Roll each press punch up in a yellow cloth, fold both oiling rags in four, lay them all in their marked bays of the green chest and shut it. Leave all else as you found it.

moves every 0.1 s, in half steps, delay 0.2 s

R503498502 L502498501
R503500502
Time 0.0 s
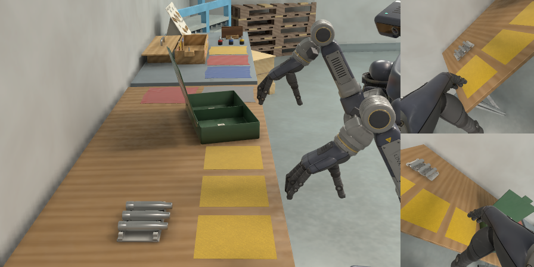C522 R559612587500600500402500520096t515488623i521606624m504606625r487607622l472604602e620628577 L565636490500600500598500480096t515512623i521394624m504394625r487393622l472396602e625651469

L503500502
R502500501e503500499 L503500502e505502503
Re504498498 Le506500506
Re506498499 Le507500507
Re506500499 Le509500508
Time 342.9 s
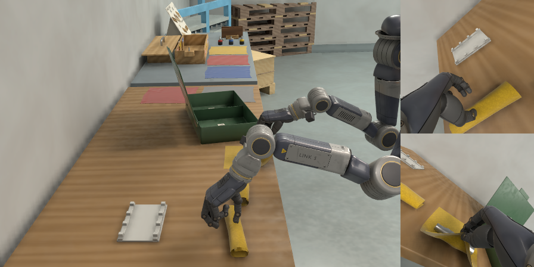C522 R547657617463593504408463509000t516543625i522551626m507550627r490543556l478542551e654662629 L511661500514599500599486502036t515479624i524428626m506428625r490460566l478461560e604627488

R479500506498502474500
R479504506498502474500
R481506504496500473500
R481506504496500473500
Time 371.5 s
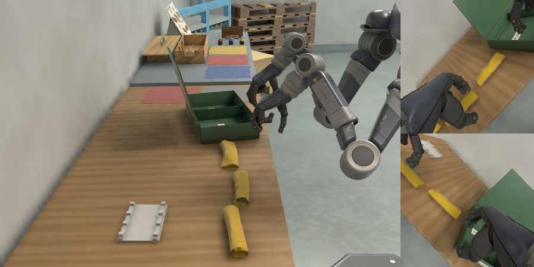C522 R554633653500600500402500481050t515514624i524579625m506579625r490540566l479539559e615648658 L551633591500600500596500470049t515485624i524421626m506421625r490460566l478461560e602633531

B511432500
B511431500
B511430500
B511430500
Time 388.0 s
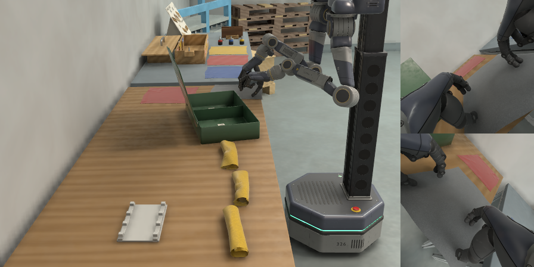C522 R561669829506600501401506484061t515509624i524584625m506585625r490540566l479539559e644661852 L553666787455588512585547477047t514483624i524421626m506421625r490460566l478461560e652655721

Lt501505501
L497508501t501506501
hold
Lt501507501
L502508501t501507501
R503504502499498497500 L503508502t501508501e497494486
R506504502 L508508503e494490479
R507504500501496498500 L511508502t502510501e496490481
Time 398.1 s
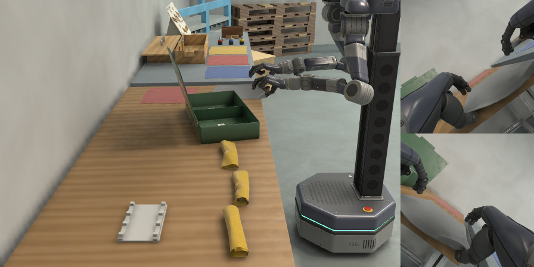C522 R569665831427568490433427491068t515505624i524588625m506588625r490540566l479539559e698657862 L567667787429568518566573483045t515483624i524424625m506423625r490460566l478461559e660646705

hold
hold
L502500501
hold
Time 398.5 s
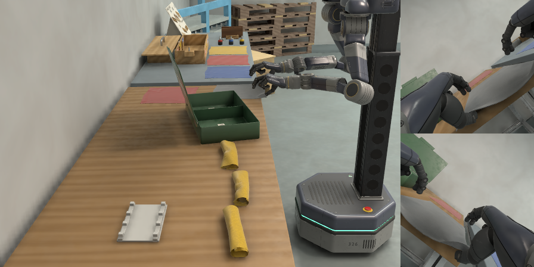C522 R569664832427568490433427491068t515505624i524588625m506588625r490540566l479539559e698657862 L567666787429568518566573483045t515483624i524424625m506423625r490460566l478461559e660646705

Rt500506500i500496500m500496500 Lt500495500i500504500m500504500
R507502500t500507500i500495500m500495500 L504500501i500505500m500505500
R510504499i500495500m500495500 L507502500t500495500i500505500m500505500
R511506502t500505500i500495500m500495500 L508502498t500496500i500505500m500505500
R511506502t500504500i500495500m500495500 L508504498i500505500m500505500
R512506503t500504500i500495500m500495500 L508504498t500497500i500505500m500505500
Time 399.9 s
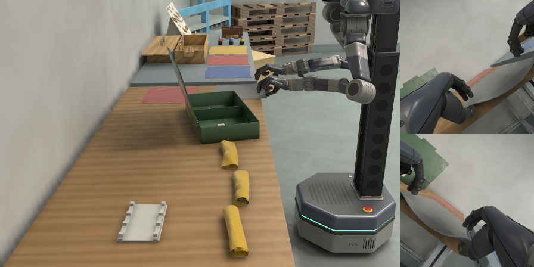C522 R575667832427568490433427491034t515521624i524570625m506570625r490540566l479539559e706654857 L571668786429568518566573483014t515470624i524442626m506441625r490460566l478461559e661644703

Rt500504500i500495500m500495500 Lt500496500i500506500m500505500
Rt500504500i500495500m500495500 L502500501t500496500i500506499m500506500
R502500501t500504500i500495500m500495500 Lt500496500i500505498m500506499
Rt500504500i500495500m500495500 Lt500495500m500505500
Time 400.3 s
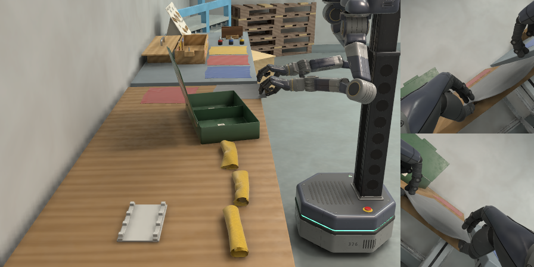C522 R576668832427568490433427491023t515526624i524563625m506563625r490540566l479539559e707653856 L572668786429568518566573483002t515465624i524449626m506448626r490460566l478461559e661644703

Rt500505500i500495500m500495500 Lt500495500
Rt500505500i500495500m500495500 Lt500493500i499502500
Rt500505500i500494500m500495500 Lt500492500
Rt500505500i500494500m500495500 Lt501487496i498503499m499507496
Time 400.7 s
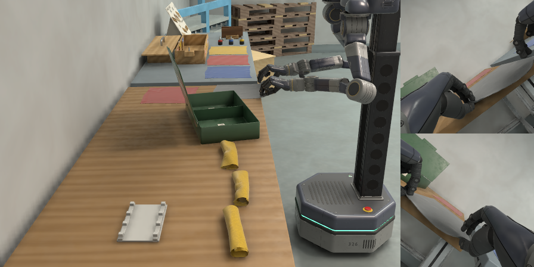C522 R576668832427568490433427491011t515531624i524557626m506557625r490540566l479539559e707653856 L571669786429568518566573483000t515464625i525451625m507451627r490460566l478461559e661644703

Rt500505500i500494499m500495500 Lt502474489i496510496m498513492r500500497l501499498
Rt499505500i500494499m500495500 Lt504463481i494516492m497518488
Rt499505500m500495500 Lt505463480i494517492m497518488r500500497l501499497
Rt500506500 Lr500500497
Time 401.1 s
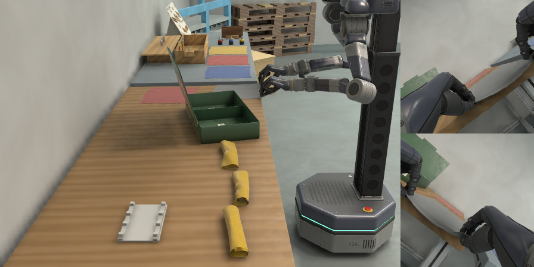C522 R576668832427568490433427491000t515537625i524550625m506551626r490540566l479539559e707653856 L571669786429568518566573483000t515461625i524452625m507451626r490460564l479461558e661644703

R503498499t500508499 L502498501t504465482i494515493m497516490r500500497l500500498
R504494501499500497500t500508497i499498499m500495497 L503494502501500498500t504467482i494514493r500500497l500500498
R505488503501500496500t502521492i497491497m499489494r500500498l500500499 L506488502501500496500r500500497l500500498
R506480502502500494500t503532485i495485494m497483490r500500497l501500497 L507482500497500493500i494517492l500499498
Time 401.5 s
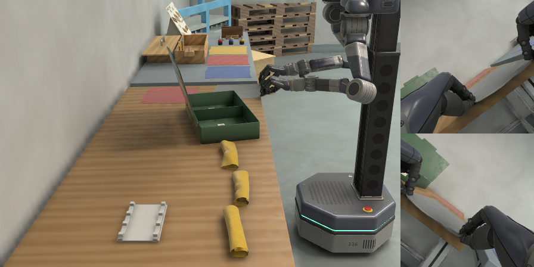C522 R576668832428568490432427491000t515538626i525549625m507550627r490540566l479539559e707653857 L572668786429568518566573483000t516458624i524451625m506455624r490460561l479460555e661644703

R506476502502500489500t504537481i494483492m496481488 L508476498497500491500r500499498l500499498
R507470500502500487500i495483492r500500497l501501497 L511470498498500489500l500499498
R510466499502500487500r499500497 L513466499496500488500i493517492r499499498
R512466501502500487500l500500498 L513466499496500488500r499499499l500499499
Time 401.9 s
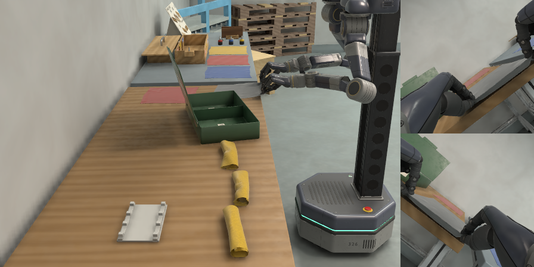C522 R577664832432573491428432490000t515539625i521549625m507548626r491540563l479539556e703654869 L573664786434573517571569482000t517457624i525451625m506455624r490459558l479459553e660643701

R510464499502500487500r500500497l500500498 L513464499497500486500
R510464499503502485500i494486493l500500498 L512464501497500486500r500498499
R510464499503502485500r500501497l500501498 L512464501496500485500
R510464499502500487500l500501498 L510464499496500485500
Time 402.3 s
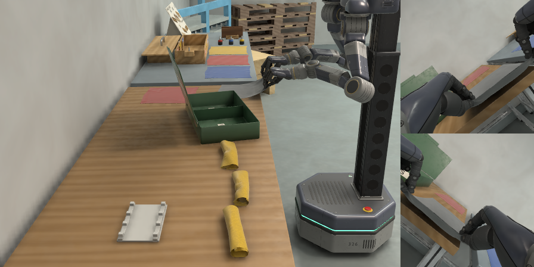C522 R579657832440580492421440489000t516540625i524546624m506548626r490540559l479540554e697656872 L576657786441580515577561481000t517457624i525451625m506456624r490458557l478458551e657641700

R509466501502500487500 L510464499496500488500e479508513
R510466499503500485500r500501499l500501499 L510466499496500488500
R510468499502500487500 L509468501496500488500
R507472500501500488500r500502499 L509472501496500488500
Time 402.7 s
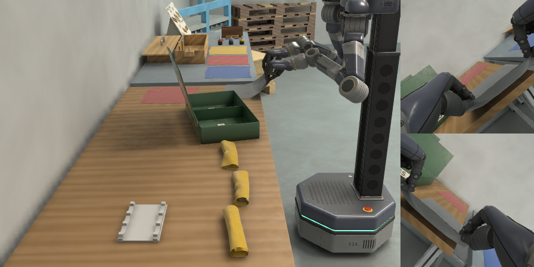C522 R582650832449586493415449489000t516541625i524546624m506548626r490541557l478541551e689659867 L578650785450586513583551479000t517457624i525451625m506456624r490457556l478458551e652643703

R506476502502500489500 L509476501497500491500
R506480502503500492500 L506480502498500492500
R507484500502500494500 L504484501499500494500
R504488501501500496500 L504488501498500496500
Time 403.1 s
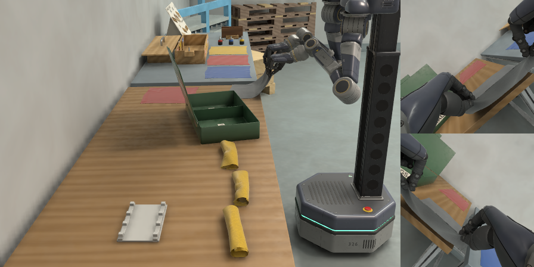C522 R583644832457590494411456488000t516541625i524546624m506547625r490543556l478542551e681662862 L580644786458590511587544478000t517457624i525450626m506456624r490457556l478458551e646644707

R504492501499500497500 L504490501499500497500
hold
R502498501
hold
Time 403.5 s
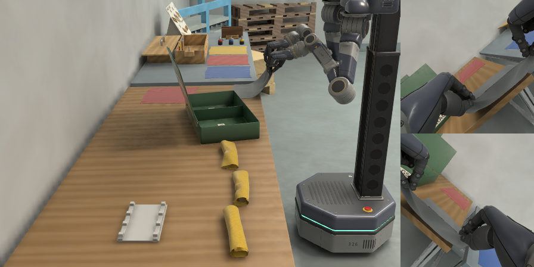C522 R584642832459591495410459488000t516541625i524546624m506547625r490543556l478542551e678662860 L580642785460591510588541478000t517457624i525450626m506456624r490457556l478458551e643644708

hold
R503496499501500496500 L504496501499500497500
R504490501500500493500 L506490499499500494500
R504486501502500489500 L506482499497500491500
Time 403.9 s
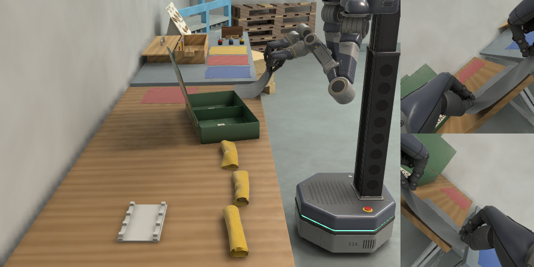C522 R584642832461592495409460488000t516541625i524546624m506547625r490543556l478542551e676662859 L581642786461592510589540478000t517457624i525450626m506456624r490457556l478458551e643644708

R502486501503500485500 L507482500496500488500
R487492501503500481500 L496490502494500484500
R476500501503500478500 L479498503494500479500
R467506502502500475500 L469504503494500477500
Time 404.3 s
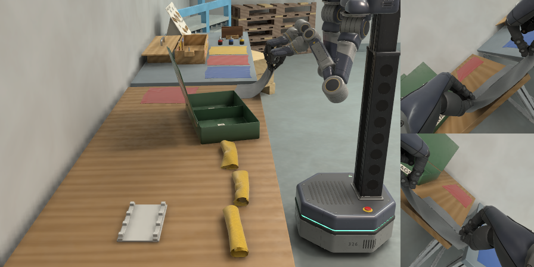C522 R584640832471596496405470487000t516541625i524547625m506547625r490543556l478542551e664662851 L581639785470595507592531477000t517457624i525450626m506456624r490457556l478458551e634643712

R467506502502500475500 L466508504494500477500
R467506502504500476500 L466510504494500477500
R467508502504500476500e440474467 L466510504494500477500
R469510503503500478500 L468510505494500479500
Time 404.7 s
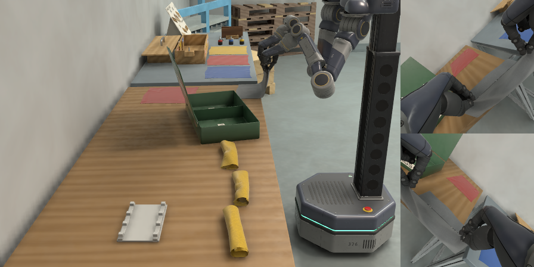C522 R577641832489599498402489486000t516541625i524547625m506547625r490543556l478542551e648658843 L574641786488599503596513476000t517457624i525450626m506456624r490457556l478458551e623638715

R469512503502500482500 L468510505495500482500
R469514506503500485500 L468514505497500483500
R471516504503500485500 L468516505496500485500
R471516504503500485500 L469514503497500486500
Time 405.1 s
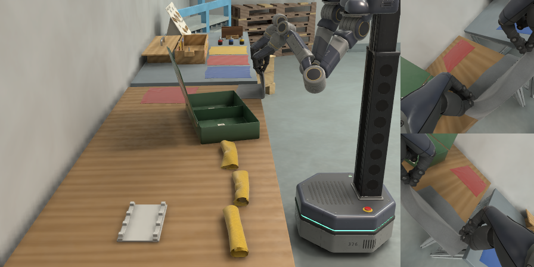C522 R570644833504600500401504486000t516541625i524547625m506547625r490543556l478542551e639653839 L567644787503600499597497475000t517457624i525450625m506456624r490457556l478458551e616633718

R471516504503500485500 L471514504497500486500
R472516503503500485500 L471516504494500487500
R473518504503500485500 L471518504494500487500
R476522503502500487500 L472520503497500486500e479482513
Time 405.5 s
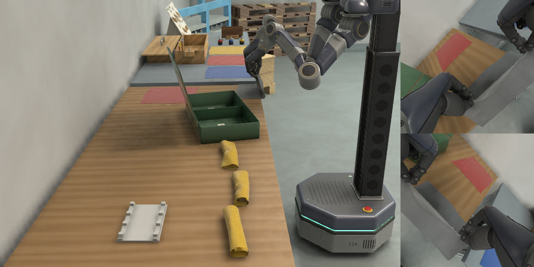C522 R563648833516599503402517486000t516541624i524547625m506547625r490543556l478542551e632649838 L560648787514599496596485476000t517457624i525450626m506456624r490457556l478458551e611630722

R476524503501500488500 L473522504497500486500
R477524502501502488500 L474524502496500488500
R480524501502500489500 L477526502498500489500
R480524501502500489500 L479526503498500489500
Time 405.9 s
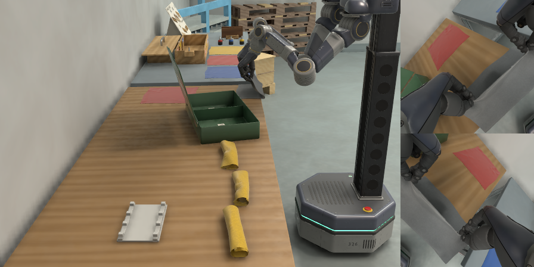C522 R558653834527596503405527487000t516541624i525547625m506547625r490543556l478542551e627646838 L554653788525597494594474476000t517457624i525450626m506456624r490457556l478458551e607627725

R479526503502500489500 L479526503496500488500
R482526502502500489500 L480526501496500488500
R484524502501500491500 L482526502497500491500
R486520503500500493500 L484524502497500493500
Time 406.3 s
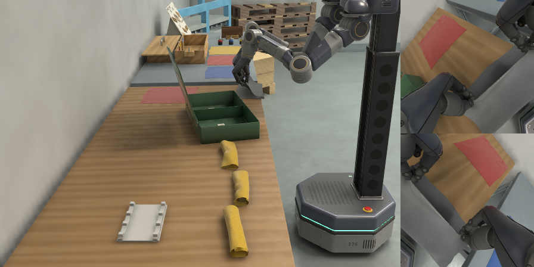C522 R553659834535593505407536487000t516541624i525547625m506547625r490543556l478542551e624643838 L549659788534594491591465477000t517457624i525450626m506456624r490457556l478458551e604625729

R489518502501500496500 L487520501498500496500
R492516502501500498500 L490516501499500497500
R494512501501500498500 L493512500
R496508499 L496508499
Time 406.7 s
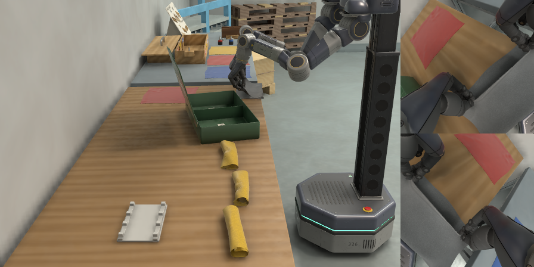C522 R550664834539592506409540487000t516541624i525547625m506547625r490543556l478542551e622642839 L546664788539592490589460477000t517457624i525450626m506456624r490457556l478458551e603625732

R497504501 L497506501498500499500
R499502502500500500500
L502500501500500500500
hold
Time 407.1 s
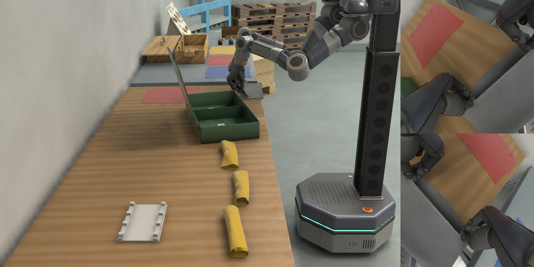C522 R549665834540591506409541488000t516541624i525547625m506547625r490543556l478542551e621641839 L545665789540591490588459478000t517457624i525450626m506456624r490457556l478458551e602624733

hold
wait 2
R502502501 L500502500
R500504500 L500504500
R499506502 L500504500
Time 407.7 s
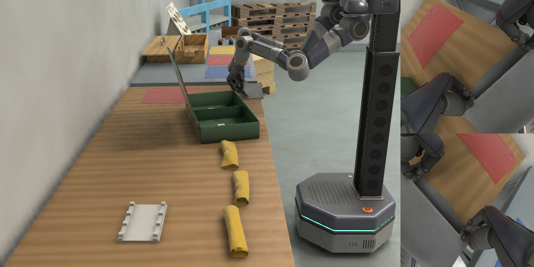C522 R549665834540591506409540488000t516541624i525547625m506547625r490543556l478542551e621641839 L545666789539591490589459478000t517457624i525450626m506456624r490457556l478458551e602625733

R499504502 L499504502
L500504500
R502500501
hold
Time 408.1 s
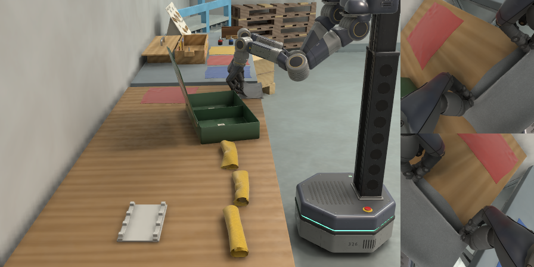C522 R549667834540591506409541488000t516541624i525547625m506547625r490543556l478542551e621641839 L544667789539591490589459478000t517457624i525450626m506456624r490457556l478458551e602625734

hold
hold
R500496500499500504500t503533483i494486493m498485490 L500496500502500504500t503468483i494517492m498512492
R499494502499500509500t501521490i497494497m499495495r500499502l500499501 L499492502503500509500t501481490i497505497m499502496r500501502l501501501
R499492502498500511500t499494499i500511501m500515500r500499504l500499502 L499492502502500511500t499505499i500489501m501483501r500501504l501501503
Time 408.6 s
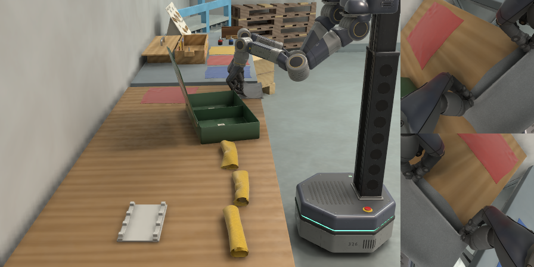C522 R548667834539592506409539488000t516542624i524548625m506547625r490543556l478542551e622641839 L544667789538592490589461477000t516457624i524450626m506456624r490457556l478458551e603625733

R499494502497500512500t499477501i500525501m501526501r500497507l501498507 L498494499502500511500t499525501i500479500m501471502r500503507l501502504
R499494502498500513500t498472501i499526500m501524501r500498507 L498494499502500511500t498531502i500477499m501468503r500502507l501502507e506502487
R497494501499500512500t499479500i499518499m500518500 L497494501502500511500t498525501i499484499r500501505
R497494501498500511500t500492499m500508499l500499502 L497494501502500511500t500509500m500493500
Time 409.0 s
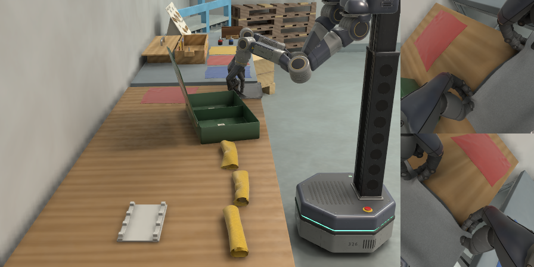C522 R547665835529595504405530487038t515520625i524573626m507572625r490540564l479540558e624644839 L543665789529595492592470477039t515480625i524427626m507426626r490460564l479461558e604626730

R499494502498500511500t500499500m500503500r500500502l500500501 L499494502502500511500t500501500i500498500r500500502l500500501
Rl500500501 L502496501503500507500m500501500r500500501
R502498501 L502498501
Lt500499500
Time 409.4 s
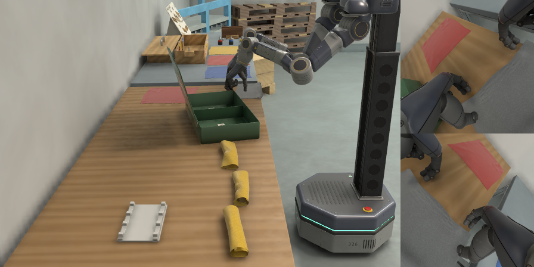C522 R546665835524597503404524487046t515516624i524577625m506577625r490540566l479539559e626645840 L542665789524597494594476476046t515484624i524423625m507422626r490460566l479461559e606628729

L502498501
Rt500496500i500504500m500504500 L503496499
R503496502499498504500t500490500i500510500m500510500 L503488499501500503500
R504492501499498509500 L504478498501502506500
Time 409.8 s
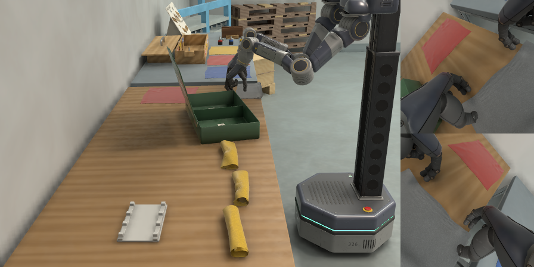C522 R546665835524597503404525487047t515516625i524578625m506578625r490540566l479539559e626645840 L542665789524597494594476476046t515483624i524423626m507423626r490460566l479461560e606628729

R506486502498498511500 L508466496502502508500
R508482503498496513500 L510456492502502511500
R511482505498494518500 L517450482504502512500
R512482508496492521500 L524450468504504512500e518498462
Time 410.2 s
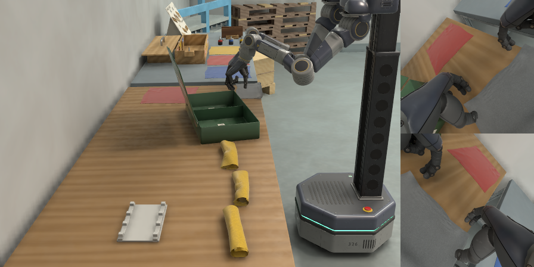C522 R547662835516599503403517485065t515507625i524587625m507587625r490540566l479539559e629647840 L543658788517598495595482475046t515483624i524423626m507423626r490460566l479461560e607628726

R513488509493492524500 L532458456503508509500
R513494509493490524500 L536468447503510509500
R512498511493490524500 L539474442503510509500
R511500512491490525500 L539474442503508507500
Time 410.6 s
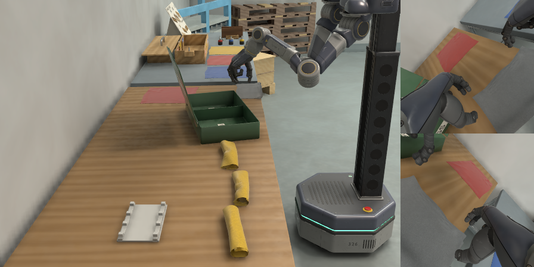C522 R548660836499600499403499478065t515507625i524587625m507587625r490540566l479539559e637653843 L548649778509600498595491470046t515483624i524423626m507423626r490460566l479461560e614629717

R514502512491490525500 L537476441503508507500
R514502514492490523500 L537476441503510507500
R514502514492490523500 L539476442503510507500e552510462
R514502512493490524500 L539476442503508507500
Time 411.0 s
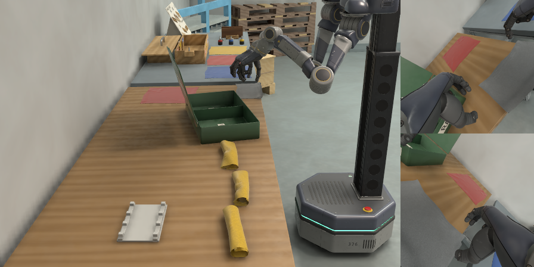C522 R550660839481598492407479471065t515507625i524587625m507587625r490540566l479539559e647658847 L556644765502600500593498463045t515483624i524423626m507423626r490460566l479461560e625634708

R514502512492490523500 L535478444503508507500
R511502512493492522500 L533478447503508507500
R509502511495492518500 L531480453503508507500
R509502508494494516500 L527484460501506506500
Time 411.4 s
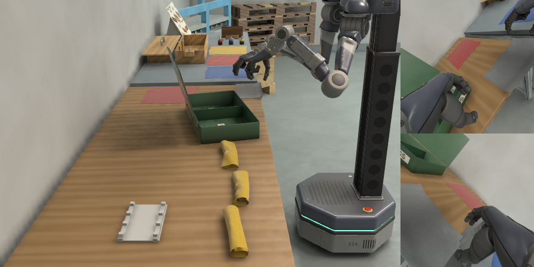C522 R552660841465592485414462466065t515507625i524587625m507587625r490540566l479539559e658661851 L564639753496600502590504457045t515483624i524423626m507423626r490460566l479461560e637636702

R507502507495496511500 L522488467502504504500
R506502506496496509500 L518488473502504501500
R507500504497496508500 L515490481501504503500
R505500503498498506500 L512494486
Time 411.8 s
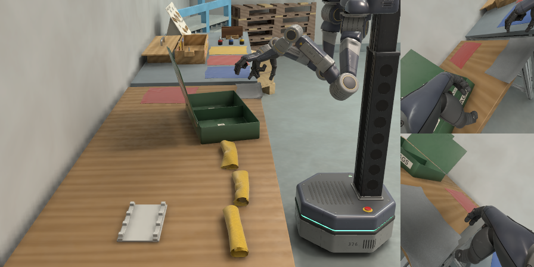C522 R553660842456588480420452464065t515507625i524587625m507587625r490540566l479539559e663662853 L569636744493600504588508453045t515483624i524423626m507423626r490460566l479461560e644638701

L506496494
hold
hold
R502500501
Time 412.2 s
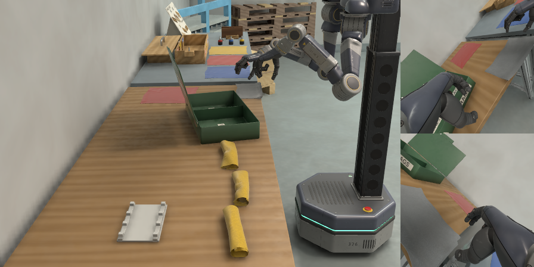C522 R553660842454587480421450464065t515507625i524587625m507587625r490540566l479539559e664662853 L569635743492600504588509453045t515483624i524423626m507423626r490460566l479461560e646638700

hold
R503502502
R502504501499502502500
R502508501499506502500
R502512501498508503500
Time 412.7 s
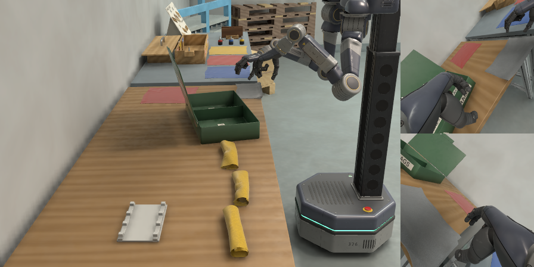C522 R553661843454586480421450465065t515507625i524587625m507587625r490540566l479539559e665662853 L569635743492600504588509453045t515483624i524423626m507423626r490460566l479461560e645638700

R499514502498510503500
R498518503499510504500
R501518503499508504500
R502518501499506502500
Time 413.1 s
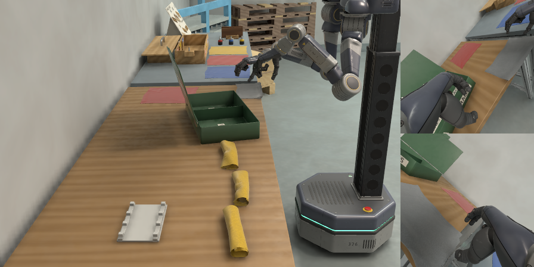C522 R553664843451585482420448471065t515507625i524587625m507587625r490540566l479539559e669662854 L569635743492600504588509453045t515483624i524423626m507423626r490460566l479461560e645638700

R502518501
R502520501
R501518498
R502514494500498500500
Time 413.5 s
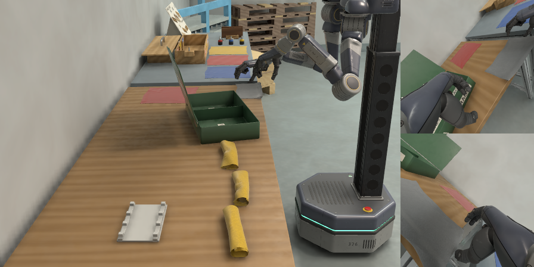C522 R552669843450585483420447473065t515507625i524587625m507587625r490540566l479539559e672662855 L569635743492600504588509453045t515483624i524423626m507423626r490460566l479461560e645638700

R502508489
R501502484500496500500
R501498481500494500500
R501494484500494500500
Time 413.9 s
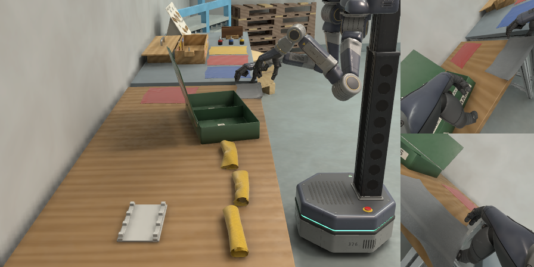C522 R552671840450585482420447471065t515507625i524587625m507587625r490540566l479539559e672662855 L569635743492600504588509453045t515483624i524423626m507423626r490460566l479461560e645638700

R502490489500490500500
R503482495500486500500
R503480499499484502500
R503482499499482502500
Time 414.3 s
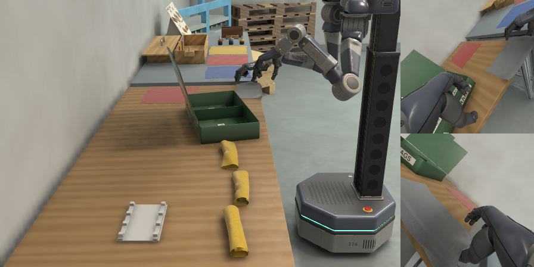C522 R553669837452585479422447465065t515507625i524587625m507587625r490540566l479539559e670662854 L569635743492600504588509453045t515483624i524423626m507423626r490460566l479461560e645638700

R504488498500480500500
R504490498500482500500
R504494498500484500500
R504494498500488500500
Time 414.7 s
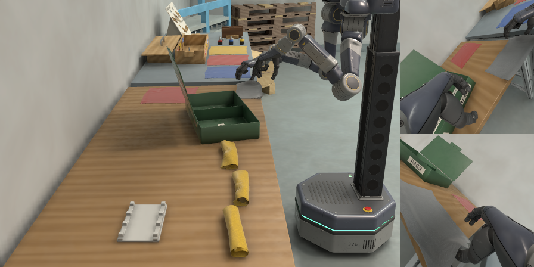C522 R553666836455585472428447455065t515507625i524587625m506587625r490540566l479539559e665662853 L569635743492600504588509453045t515483624i524423626m507423626r490460566l479461560e645638700

R504494498500490500500
R503496499500492500500
hold
hold
